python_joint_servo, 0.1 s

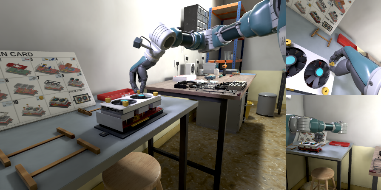R joints 78 48 -86 122 44 -89 89, 517 -117 98, 0 1 -100, 97 -26 0, 7, tips 13 35 124, 25 55 125, 6 58 125, -10 43 56, -22 42 51. Torso joints 602. Base. Camera 206 418 213, 47 -86 -22, -88 -48 -3
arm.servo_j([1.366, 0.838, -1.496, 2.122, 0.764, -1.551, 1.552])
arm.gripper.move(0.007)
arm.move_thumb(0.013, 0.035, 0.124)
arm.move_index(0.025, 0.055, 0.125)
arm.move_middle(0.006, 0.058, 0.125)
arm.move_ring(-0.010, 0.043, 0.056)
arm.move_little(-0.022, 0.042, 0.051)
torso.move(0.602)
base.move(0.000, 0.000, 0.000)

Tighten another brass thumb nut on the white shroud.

arm.servo_j([1.369, 0.723, -1.490, 2.058, 0.787, -1.793, 1.836])
arm.gripper.move(0.000)
arm.move_thumb(0.021, 0.058, 0.115)
arm.move_index(0.022, 0.044, 0.120)
arm.move_middle(0.006, 0.048, 0.120)
arm.move_ring(-0.010, 0.044, 0.055)
arm.move_little(-0.021, 0.041, 0.052)
torso.move(0.601)
